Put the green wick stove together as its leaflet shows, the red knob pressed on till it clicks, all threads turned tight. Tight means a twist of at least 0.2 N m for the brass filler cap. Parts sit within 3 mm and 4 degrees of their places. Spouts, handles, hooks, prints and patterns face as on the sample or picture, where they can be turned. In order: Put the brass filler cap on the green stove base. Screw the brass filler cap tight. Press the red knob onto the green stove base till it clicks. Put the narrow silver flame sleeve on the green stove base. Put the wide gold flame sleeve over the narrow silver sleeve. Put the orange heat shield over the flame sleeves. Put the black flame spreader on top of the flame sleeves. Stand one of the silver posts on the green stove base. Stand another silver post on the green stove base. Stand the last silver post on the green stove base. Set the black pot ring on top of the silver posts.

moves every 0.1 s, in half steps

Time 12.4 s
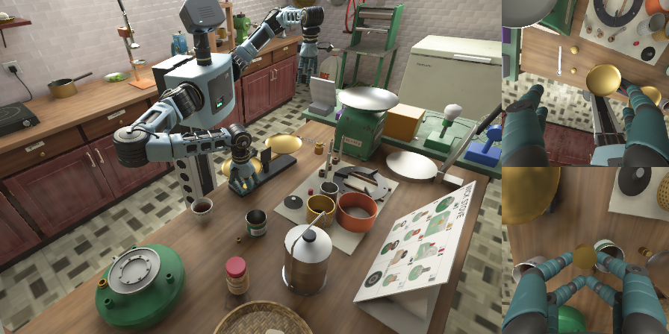C538 R483660426502600500583499445026t519478631i519520631m481506627r481494627e408597407 L555597533500600500461500408112t519566631i519434631m481434631r481566631e527555603

R341472399499518504500e332584599
R339474398499518504500e360574611
R339478398499518504500e382552612
R339482400499520504500e401516605
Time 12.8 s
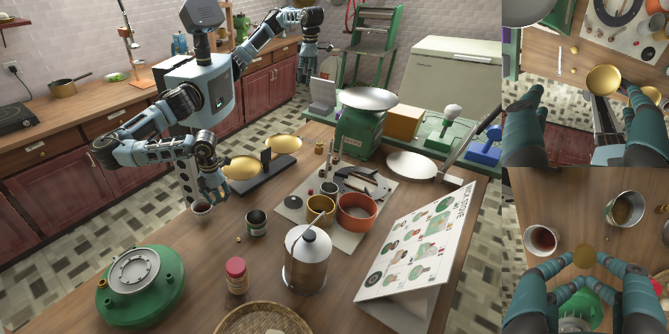C538 R460655410502600501578499437026t519478631i519520631m481506627r481494627e384609423 L555597533500600500461500408112t519566631i519434631m481434631r481566631e527555603

R337484398499520504500e418484593
R336486397499520504500e434472582
R336488395497518503500e446462571
R336490395497518503500
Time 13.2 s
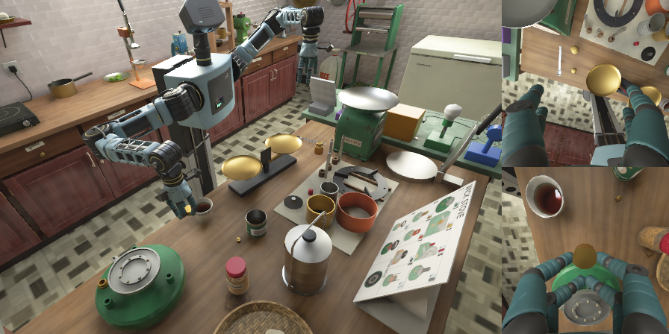C538 R436654394502600501571499430026t519478631i519520631m481506627r481494627e372607437 L555597533500600500461500408112t519566631i519434631m481434631r481566631e527555603

R336496395497518503500
R338500396497518503500
R339508398497518503500e496494507
R343516401497518501500
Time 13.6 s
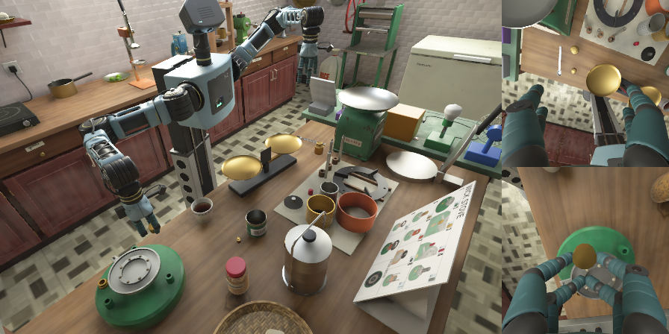C538 R412654378501600500564499423026t519478631i519520631m481506627r481494627e369604442 L555597533500600500461500408112t519566631i519434631m481434631r481566631e527555603

R351524406499518502500
R362532414499516502500
R378538423499514504500
R391546434497512503500
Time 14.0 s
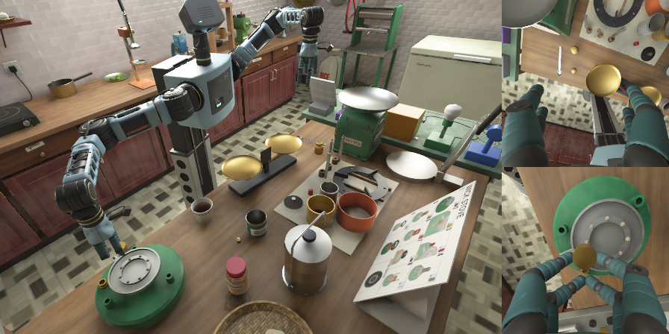C538 R390658364502600501557500418026t519478631i519520631m481506627r481494627e371604438 L555597533500600500461500408112t519566631i519434631m481434631r481566631e527555603

R409554444497510503500
R422562454497508503500
R439568466497506503500
R455572475
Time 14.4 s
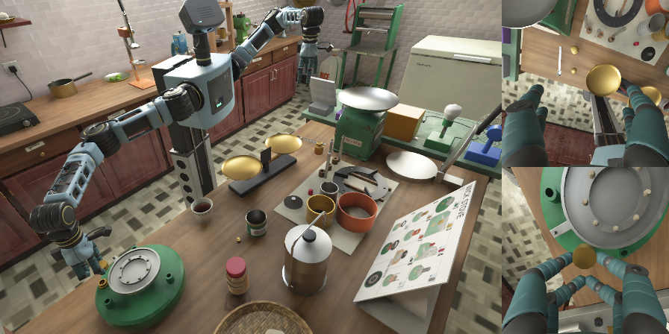C538 R378667356501600500553500415026t519478631i519520631m481506627r481494627e375605432 L555597533500600500461500408112t519566631i519434631m481434631r481566631e527555603

R471564486
R483550493497502501500
R492530499
hold
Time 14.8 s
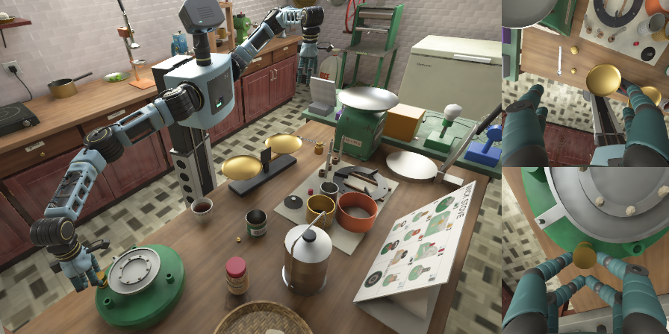C538 R375676353501600500552499415026t519478631i519520631m481506627r481494627e378608429 L555597533500600500461500408112t519566631i519434631m481434631r481566631e527555603

hold
hold
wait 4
R501498504
hold
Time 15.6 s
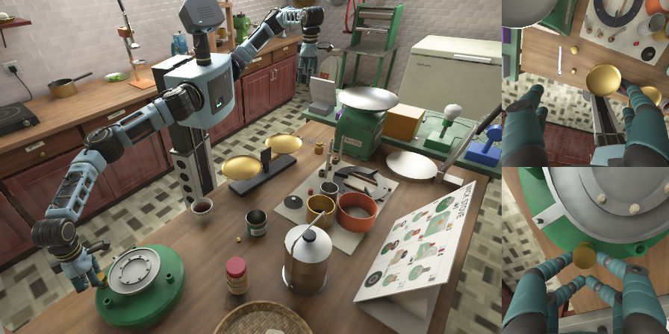C538 R374677353500600499552499415026t519478631i519520631m481506627r481494627e378608429 L555597533500600500461500408112t519566631i519434631m481434631r481566631e527555603

hold
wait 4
R499500502
R497502501
R498506499
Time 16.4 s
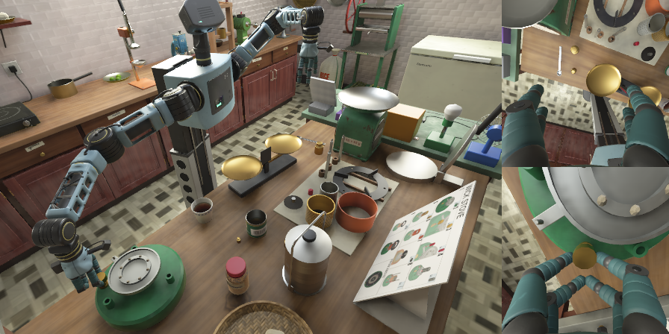C538 R375677354500600499552499415026t519478631i519520631m481506627r481494627e378608429 L555597533500600500461500408112t519566631i519434631m481434631r481566631e527555603

R498508499
R498508499
R498510499t500512497i500479492m500495498r500505498
R497510501
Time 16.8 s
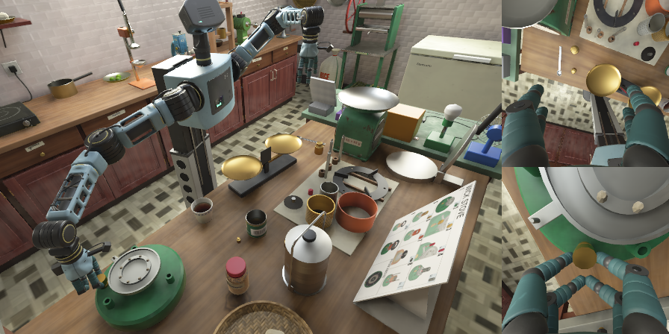C538 R374679353500600499552499415026t519478631i519520631m481506627r481494627e378609429 L555597533500600500461500408112t519566631i519434631m481434631r481566631e527555603

R499512502
R499510504
Ri500480492m500497498r500503498
Rt500511497i500481493m500498499r500502499
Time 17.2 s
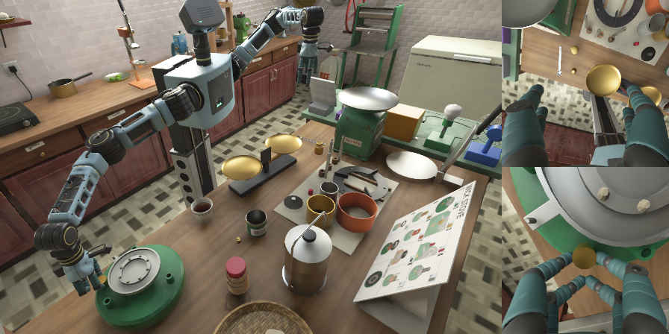C538 R374681353500600499552499415026t519478631i519520631m481506627r481494627e379609428 L555597533500600500461500408112t519566631i519434631m481434631r481566631e527555603

Ri500482493
Rt500510497m500498499r500502499
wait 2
R496502507500538500500
R493502515500576500500t500511497i500480492m500496498r500504498e491512514
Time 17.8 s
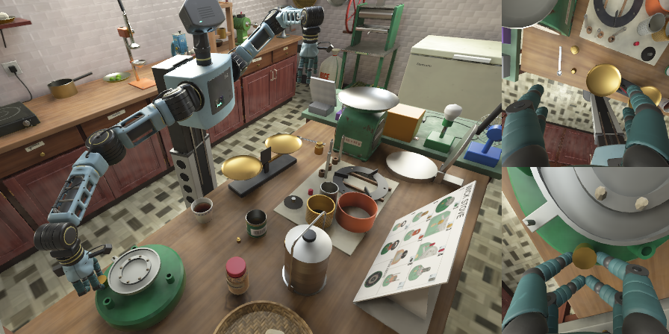C538 R374681353500600499549499413026t519478631i519520631m481507627r481493627e379609428 L555597533500600500461500408112t519566631i519434631m481434631r481566631e527555603

R494502519500608500500e487510521
R495502523500624500500
R498502525500628500500t500512497i500479492m500495498r500505498
R501502523500624500500t500510497i500484494m500496498r500504498
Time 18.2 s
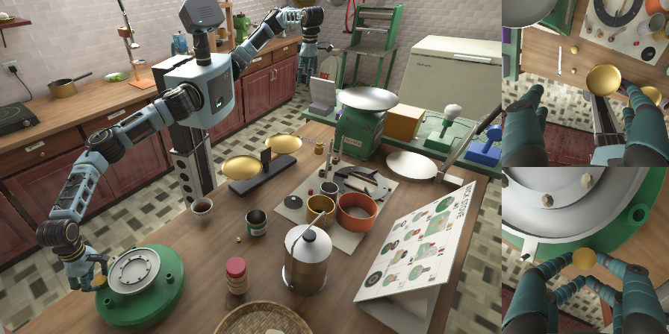C538 R374681356500600499492499400026t518478631i519520631m481506627r481494627e377611431 L555597533500600500461500408112t519566631i519434631m481434631r481566631e527555603

R503500518502590501500t500503499i500494498m500499499r500501499
R503500511502544501500t500499500i500501500m500501500r500499500
R500500500502476501500t500497500i500503500m500503500r500497500
R497500491500416500500t500495500i500504500m500505501r500495501
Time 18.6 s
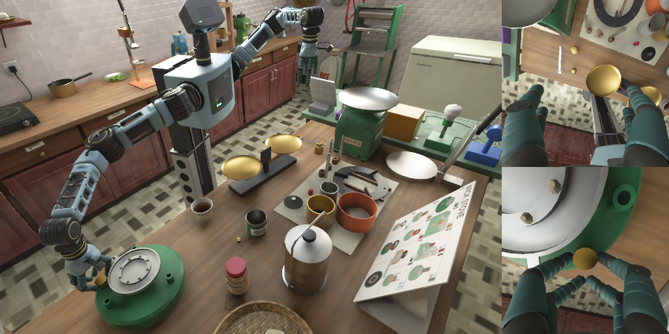C538 R374681357500600500465500406032t518476631i519524631m481508627r481492627e376611433 L555597533500600500461500408112t519566631i519434631m481434631r481566631e527555603

R497498482500372500500
R500496479500350500500t501500500m500503500r500497500
R507496479500342500500t500502500m500510502r500490502
R509498480500346500500t500505500i500495500m500507504r500493504
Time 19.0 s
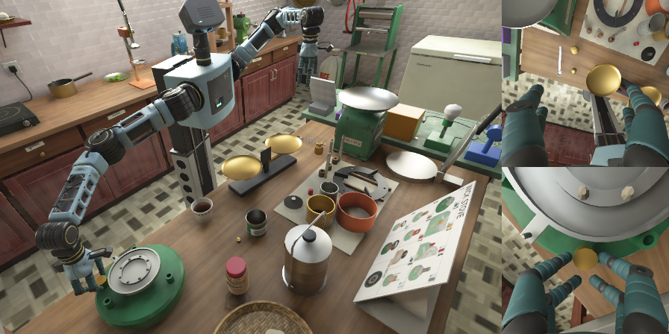C538 R374681354500600500541500409035t519475631i519526631m481515628r481485628e378610429 L555597533500600500461500408112t519566631i519434631m481434631r481566631e527555603

R509498486500386500500t500505500
Rt500504500i500495500
Rt500505499i500492498m500494498r500506498
R499498504500500500500t500517494i500474489m500476489r500524489
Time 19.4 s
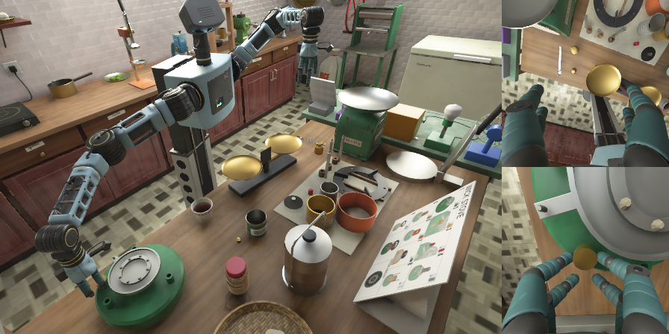C538 R375681352500600500572500430029t519477631i519522631m481517631r481483631e380609427 L555597533500600500461500408112t519566631i519434631m481434631r481566631e527555603

R493498508500548500500t500526488i500461478m500464478r500536478
R491498516500596500500t500524489i500463480m500472483r500528483e490510518
R489498522500632500500t500520492i500468484m500483490r500517490e485508520
R491498527500650500500t500518493i500471486m500486492r500514492e482508524
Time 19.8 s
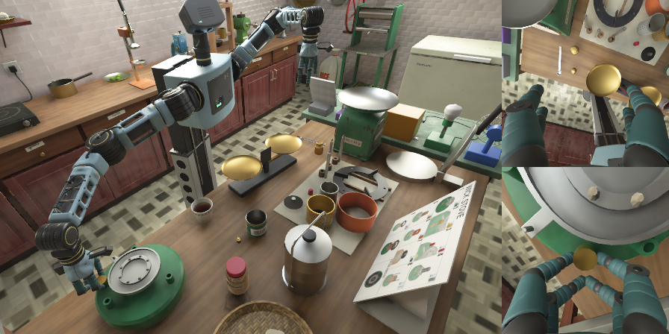C538 R374681354500600500541500409025t519479630i519521631m481505626r481495626e379610429 L555597533500600500461500408112t519566631i519434631m481434631r481566631e527555603

R497498528500658500500t500516494i500473488m500488494r500512494e481508526
R502498528500652500500t500512496i500480492m500492496r500508496
R502498521500612500500t500504499i500493498m500497499r500503499
R501498511500556500500t500499500i500501500m500501500r500499500
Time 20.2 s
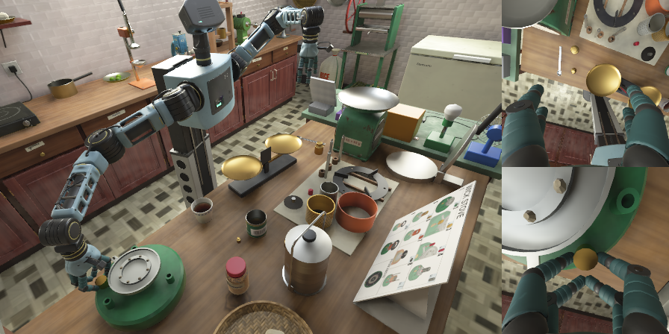C538 R374681358500600500461500408027t519479630i519522631m481506627r481494627e376611433 L555597533500600500461500408112t519566631i519434631m481434631r481566631e527555603

R498498499500480500500t500497500i500503500m500503500r500497500
R495498490500416500500t500496500i500504500m500504500r500496500
R497498482500372500500
R500498479500350500500t500499500
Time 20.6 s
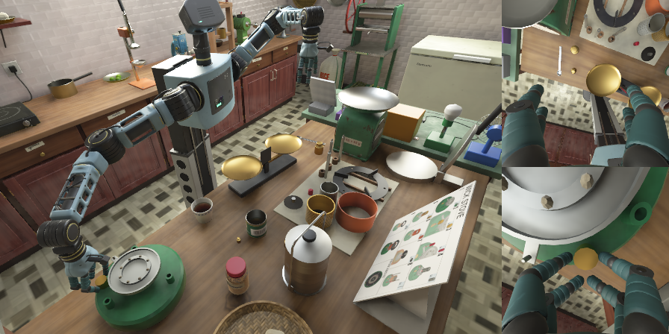C538 R374681356500600500500500400035t519475630i519526631m481510627r481490627e377610431 L555597533500600500461500408112t519566631i519434631m481434631r481566631e527555603

R505498477500342500500i500499500m500510502r500490502
R509498480500346500500t500504501i500495500m500508504r500492504
R509498486498386499500
Rt500504500i500495500
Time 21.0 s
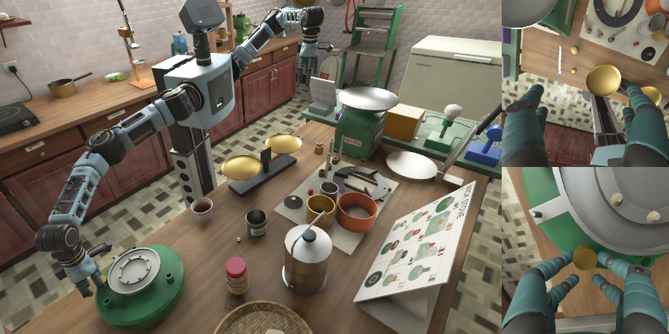C538 R375681353500600500567500426030t519477631i519523631m481518630r481482630e379609428 L555597533500600500461500408112t519566631i519434631m481434631r481566631e527555603

Rt500501500i500499500m500501501r500499501
R497498503500500500500t500512496i500482494m500484494r500516494
R493498508500548500500t500522490i500467484m500470484r500530484
R491498516500596500500t500526488i500462479m500467480r500533480
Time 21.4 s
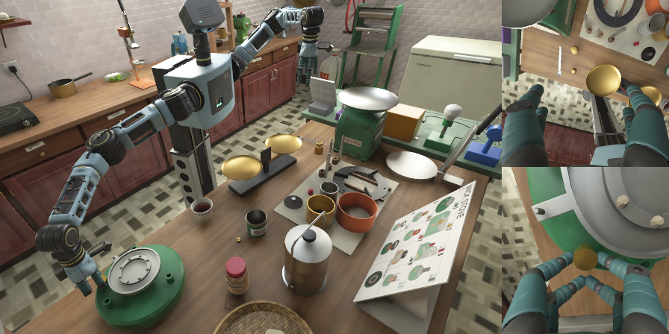C538 R375681353500600500563500423026t519479630i519521631m481505626r481495626e379609428 L555597533500600500461500408112t519566631i519434631m481434631r481566631e527555603

R489498522500632500500t500522491i500467483m500482489r500518489e486508519
R492498525500650500500t500519493i500470486m500486492r500514492e484510522
R498498527500658500500t500517494i500472488m500488494r500512494
R502498526500652500500t500512496i500479492m500492496r500508496
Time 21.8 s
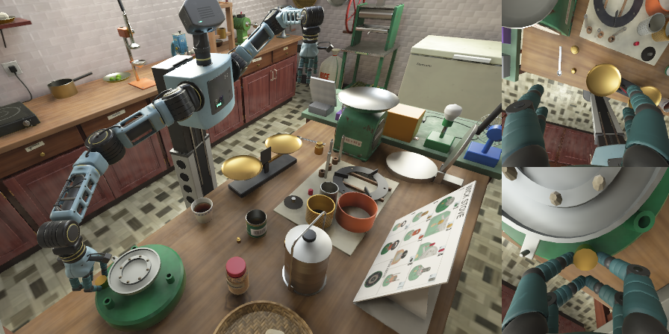C538 R374681356500600500491500400026t519479630i519521631m481506626r481495626e377610431 L555597533500600500461500408112t519566631i519434631m481434631r481566631e527555603

R502498520501612498500t500504499i500493498m500497499r500503499
R501498511501556498500t500499500i500501500m500501500r500499500
R498498499500480500500t500497500i500503500m500503500r500497500
R495498490500416500500t500496500i500504500m500504500r500496500
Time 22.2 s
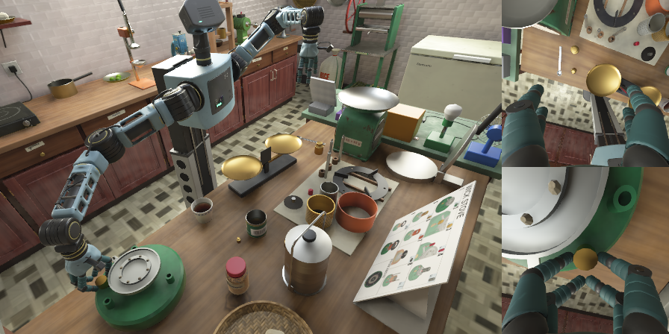C538 R374681358500600500461500408030t519477631i519524631m481508627r481493627e376611433 L555597533500600500461500408112t519566631i519434631m481434631r481566631e527555603

R497498482500372500500
R500498479500350500500t500499500m500504500r500496500
R505498478500342500500i500499500m500510503r500490503
R509498480500346500500t500504500i500495500m500508504r500492504
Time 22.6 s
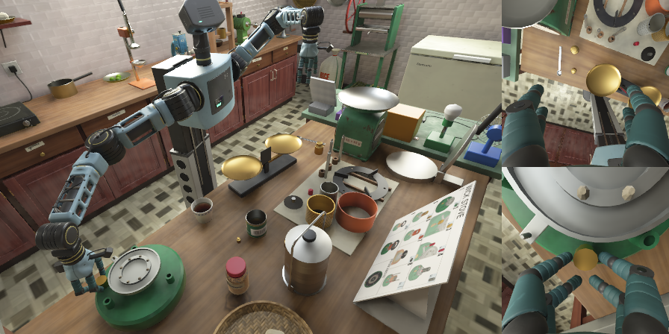C538 R374681354500600500531500405035t519475631i519526631m481513627r481487627e378610429 L555597533500600500461500408112t519566631i519434631m481434631r481566631e527555603

R509498486500386500500
Rt500504500i500495500m500502502r500498502
Rt499500500i500499500m500501501r500499501
R497498503498500499500t500512496i500480493m500483493r500517493
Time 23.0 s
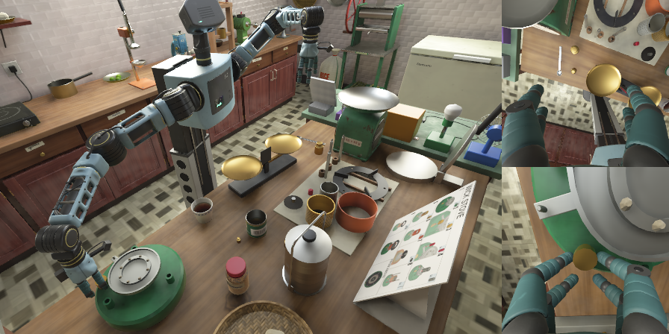C538 R375681353500600500572500431030t519477631i519523631m481518631r481482631e380609427 L555597533500600500461500408112t519566631i519434631m481434631r481566631e527555603

R493498508498548499500t500524490i500464481m500466481r500534481
R489498515500596500500t500530485i500457472m500462473r500538473
R489498522500632500500t500526487i500460476m500476483r500524483e485510520
R491498527500650500500t500525489i500462479m500478486r500522486
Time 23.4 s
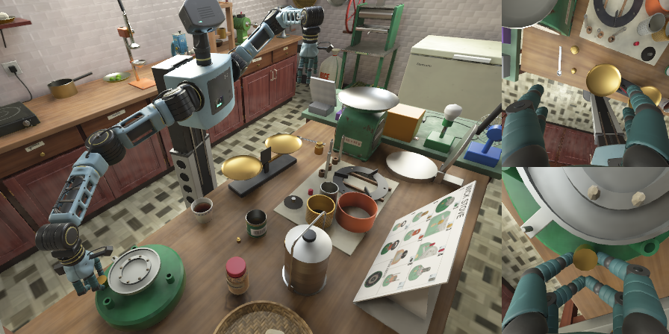C538 R374681354500600500532500405025t519479630i519521631m481505625r481495625e378610429 L555597533500600500461500408112t519566631i519434631m481434631r481566631e527555603

R497496528500658500500t500523490i500464481m500480488r500520488
R502496528500652500500t500522491i500465482m500481489r500519489
R502496521500614500500i500466483m500482490
Rt500521492i500467484m500483490r500517490
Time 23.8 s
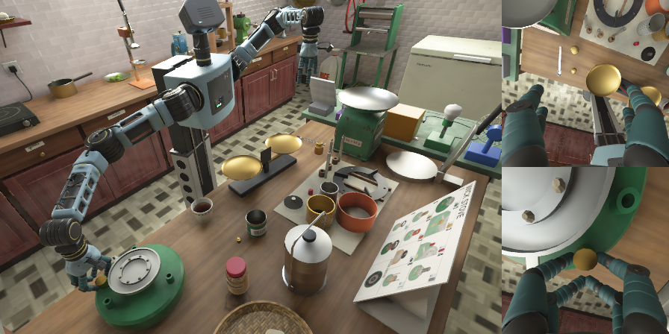C538 R374681358500600500460500408025t519479630i519521631m481505626r481495626e376611433 L555597533500600500461500408112t519566631i519434631m481434631r481566631e527555603

Rt500520493i500468485m500484491r500516491
Rt500519494i500469486m500485492r500515492
R499498504501504498500t500518493i500470486m500486492r500514492
Rt500517494i500472488m500487493r500512493
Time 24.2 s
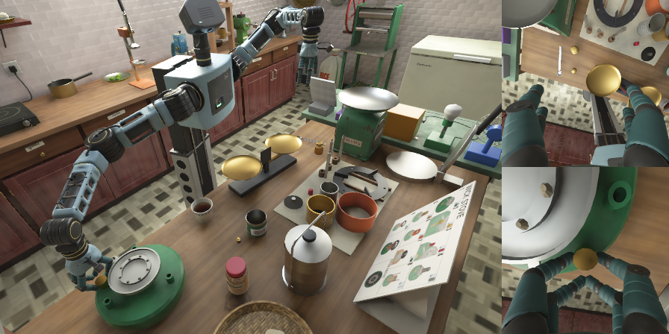C538 R374681358500600500453500412026t519479630i519521631m481506626r481495626e375611433 L555597533500600500461500408112t519566631i519434631m481434631r481566631e527555603

Rt500515495i500474490m500489495r500510495
Rt500514495i500476490m500491495r500509495
Rt500511497i500482494m500493497r500506497
Rt500504499i500494498m500498499r500502499
R497498501500494500500t500499500i500501500m500501500r500499500
R495498496500452500500t500497500i500503500m500503500r500497500
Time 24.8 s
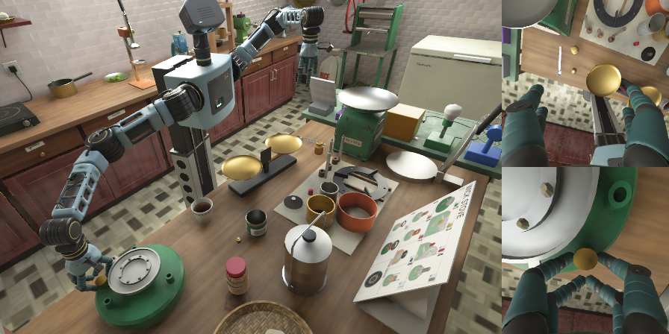C538 R374681358500600500454500411029t519478631i519523631m481507627r481493627e375611433 L555597533500600500461500408112t519566631i519434631m481434631r481566631e527555603

R494498487500404500500t500495500i500504500m500504500r500496500
R495498482498366499500
R501498477498348499500t500499500
R505498478498340499500t500501500i500499500m500511502r500489502
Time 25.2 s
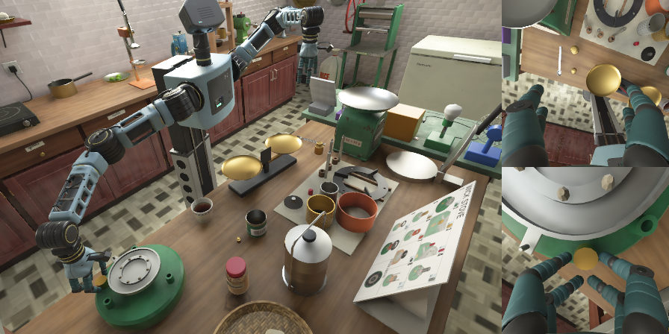C538 R374681355500600500520500402036t519474631i519527631m481511627r481489627e377610430 L555597533500600500461500408112t519566631i519434631m481434631r481566631e527555603

R511498480500346500500t500504501i500495500m500508504r500492504
R509496486500386500500
Rt500504500i500495500
Rt500501500i500498500r500499501
